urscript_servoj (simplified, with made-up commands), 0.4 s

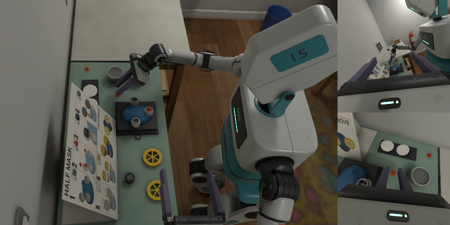R joints 29 41 -17 109 -136 81 13, 578 -282 898, 61 17 -78, 26 -97 0, 32. L joints 15 53 31 115 -40 86 -49, 334 243 1208, 14 -99 -7, -97 -12 -23, 128. Torso joints 335. Camera 480 571 1975, -10 -57 -82, -99 -1 13
right: servoj([0.5049, 0.7236, -0.2974, 1.9079, -2.3686, 1.4205, 0.2185])
right: rq_move(192)
left: servoj([0.2555, 0.9282, 0.5444, 1.9997, -0.6928, 1.4945, -0.8540])
left: rq_move(0)
set_torso([0.335])

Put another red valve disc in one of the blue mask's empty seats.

right: servoj([0.4810, 0.7048, -0.3196, 1.8746, -2.4046, 1.3702, 0.2150])
